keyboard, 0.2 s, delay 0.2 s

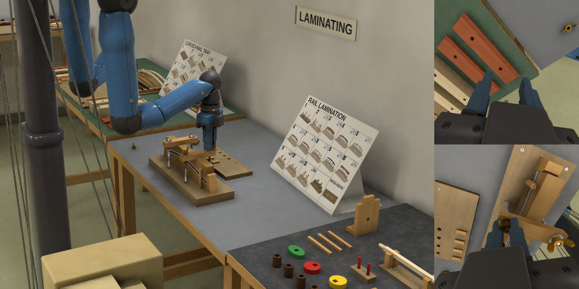R -19 785 2021, 0 100 0, -53 0 -85, 14. L -356 738 2522, 4 99 9, -40 10 -91, 44. Base. Camera 935, 0 36 93, 100 -1 0

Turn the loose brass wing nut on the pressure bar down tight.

R> z30
